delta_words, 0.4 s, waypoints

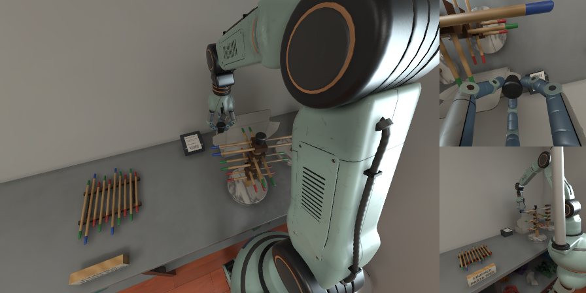R 4 438 473, -1 100 1, -90 -1 44, 31, tips 0 -24 147, 20 12 146, -21 12 146. Base. Head -22 50. Camera 766, 0 77 64, 100 0 0

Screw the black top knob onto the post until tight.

R right 144 up 44 away 33 ccw 24 tipright 1 close 15t500511496i486492494m513492494 B500500500
